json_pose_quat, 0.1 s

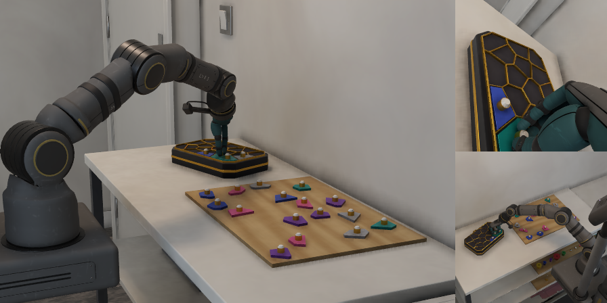R 554 368 57, 0 0 -100, 48 88 0, 6, tips 12 28 105, 18 47 106, 4 46 106. Base. Camera -122 -1334 513, 37 90 -24, 92 -38 -1
{"arm": {"position": [0.554, 0.368, 0.057], "rotation": [0.000, 0.249, 0.969, 0.002], "gripper": 0.006, "thumb": [0.012, 0.028, 0.105], "index": [0.018, 0.047, 0.106], "middle": [0.004, 0.046, 0.106]}, "base": [0.000, 0.000, 0.000]}

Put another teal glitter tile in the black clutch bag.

{"arm": {"position": [0.554, 0.369, 0.056], "thumb": [0.012, 0.027, 0.105], "index": [0.018, 0.048, 0.106], "middle": [0.004, 0.047, 0.106]}}
